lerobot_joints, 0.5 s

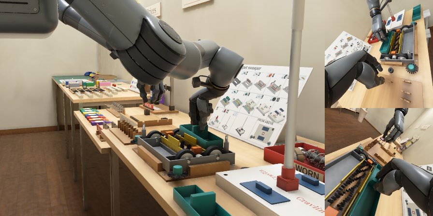R joints 35 26 -47 89 72 -63 -49, 526 23 918, 2 8 -100, -4 100 8, 6, tips 17 34 124, 24 57 125, 6 57 124, -14 43 56. L joints 18 91 -51 129 69 -26 1, 448 260 973, -1 0 -100, -68 73 1, 16, tips 16 -31 124, 25 -63 124, 6 -63 124, -13 -40 66. Torso joints 796. Base. Camera 84 -846 1130, 34 92 -16, 94 -35 0
{"right_j1.pos": 35.1, "right_j2.pos": 26.2, "right_j3.pos": -46.6, "right_j4.pos": 88.5, "right_j5.pos": 72.4, "right_j6.pos": -62.5, "right_j7.pos": -49.0, "right_grip.pos": 7, "right_thumb_x.pos": 17.1, "right_thumb_y.pos": 34.3, "right_thumb_z.pos": 123.5, "right_index_x.pos": 24.4, "right_index_y.pos": 57.2, "right_index_z.pos": 124.7, "right_middle_x.pos": 5.6, "right_middle_y.pos": 57.3, "right_middle_z.pos": 124.2, "right_ring_x.pos": -13.6, "right_ring_y.pos": 43.2, "right_ring_z.pos": 56.2, "left_j1.pos": 18.2, "left_j2.pos": 91.3, "left_j3.pos": -51.3, "left_j4.pos": 128.5, "left_j5.pos": 69.0, "left_j6.pos": -26.3, "left_j7.pos": 0.8, "left_grip.pos": 16, "left_thumb_x.pos": 16.4, "left_thumb_y.pos": -30.5, "left_thumb_z.pos": 123.6, "left_index_x.pos": 25.0, "left_index_y.pos": -62.9, "left_index_z.pos": 124.2, "left_middle_x.pos": 5.6, "left_middle_y.pos": -62.7, "left_middle_z.pos": 124.2, "left_ring_x.pos": -13.1, "left_ring_y.pos": -39.8, "left_ring_z.pos": 66.3, "t1.pos": 795.8, "forward.pos": 0.0, "left.pos": 0.0, "turn_left.pos": 0.0}

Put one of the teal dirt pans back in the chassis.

{"right_j1.pos": 35.6, "right_j2.pos": 25.9, "right_j3.pos": -47.4, "right_j4.pos": 87.5, "right_j5.pos": 71.5, "right_j6.pos": -62.7, "right_j7.pos": -48.6, "right_grip.pos": 0, "right_thumb_x.pos": 21.1, "right_thumb_y.pos": 56.4, "right_thumb_z.pos": 115.4, "right_index_x.pos": 23.4, "right_index_y.pos": 45.7, "right_index_z.pos": 120.2, "right_middle_x.pos": 5.6, "right_middle_y.pos": 49.1, "right_middle_z.pos": 119.8, "right_ring_x.pos": -13.4, "right_ring_y.pos": 43.3, "right_ring_z.pos": 56.2, "left_j1.pos": 18.2, "left_j2.pos": 91.3, "left_j3.pos": -51.3, "left_j4.pos": 128.5, "left_j5.pos": 69.1, "left_j6.pos": -26.2, "left_j7.pos": 0.7, "left_grip.pos": 17, "left_thumb_x.pos": 16.3, "left_thumb_y.pos": -30.1, "left_thumb_z.pos": 123.6, "left_index_x.pos": 25.3, "left_index_y.pos": -63.3, "left_index_z.pos": 124.8, "left_middle_x.pos": 5.6, "left_middle_y.pos": -62.4, "left_middle_z.pos": 124.2, "left_ring_x.pos": -13.2, "left_ring_y.pos": -40.2, "left_ring_z.pos": 66.0, "t1.pos": 795.8, "forward.pos": 0.0, "left.pos": 0.0, "turn_left.pos": 0.0}
